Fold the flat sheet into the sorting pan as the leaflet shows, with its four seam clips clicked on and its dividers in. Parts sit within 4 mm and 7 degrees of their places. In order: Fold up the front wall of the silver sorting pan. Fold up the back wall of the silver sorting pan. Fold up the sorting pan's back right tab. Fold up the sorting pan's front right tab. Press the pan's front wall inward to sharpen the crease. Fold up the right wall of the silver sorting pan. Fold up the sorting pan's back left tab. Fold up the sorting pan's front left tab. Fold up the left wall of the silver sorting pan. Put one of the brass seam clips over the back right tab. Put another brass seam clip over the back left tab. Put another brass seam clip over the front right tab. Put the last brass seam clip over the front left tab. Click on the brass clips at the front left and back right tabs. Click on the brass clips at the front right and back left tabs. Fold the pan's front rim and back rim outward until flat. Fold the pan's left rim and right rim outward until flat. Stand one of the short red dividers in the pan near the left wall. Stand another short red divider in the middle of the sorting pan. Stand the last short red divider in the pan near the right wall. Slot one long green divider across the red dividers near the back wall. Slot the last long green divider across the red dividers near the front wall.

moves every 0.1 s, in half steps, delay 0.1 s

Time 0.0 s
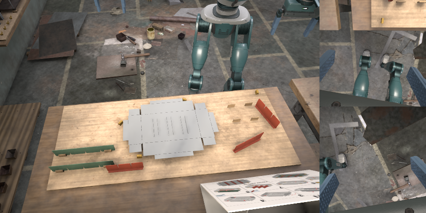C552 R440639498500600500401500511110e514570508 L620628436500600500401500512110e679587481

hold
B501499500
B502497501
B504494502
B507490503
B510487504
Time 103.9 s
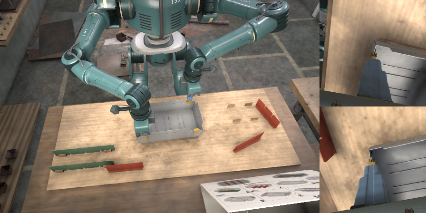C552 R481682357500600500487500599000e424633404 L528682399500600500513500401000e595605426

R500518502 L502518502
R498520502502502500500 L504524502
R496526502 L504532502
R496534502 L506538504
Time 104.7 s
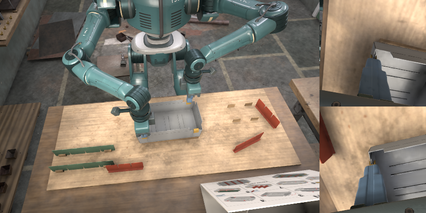C552 R482684357502600498488502599000e423634404 L528683399499600497513497401000e595606426

hold
hold
R496536502 L506542504
R496524502 L504528504
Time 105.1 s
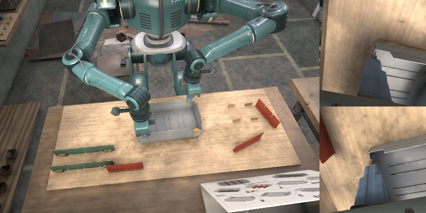C552 R482684357502600498488502599000e423634404 L528683399499600497513497401000e595606426

R496508500 L504514502
R498490500 L502496502e496488500
R498474500 L504478500
R498462500 L502464500
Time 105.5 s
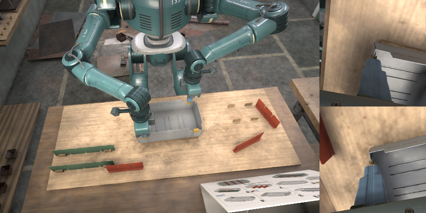C552 R481682357501600501488499599000e423634404 L528682399500600500513500401000e595605426

R496464500 L502464500
R498482500 L502482500
R500496500
L500500500
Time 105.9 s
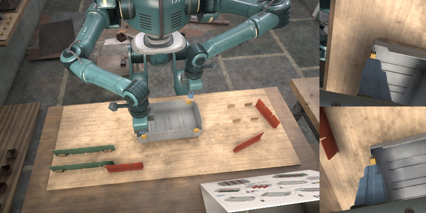C552 R481676357501600501488499599000e423630403 L529676399500600500513500401000e596602427

hold
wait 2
R502518500 L498520500
R502536500 L496536500
R502538500 L496538500
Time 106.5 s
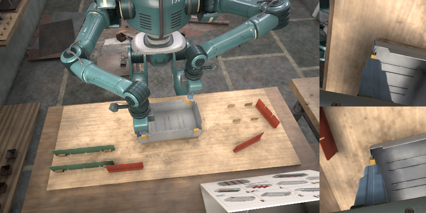C552 R481680357500600501488500599000e423632404 L528680399500600500513500401000e595604426

R500528502 L498530500
R500522502 L502522500
R500520500 L502520502
R498524500 L504528502
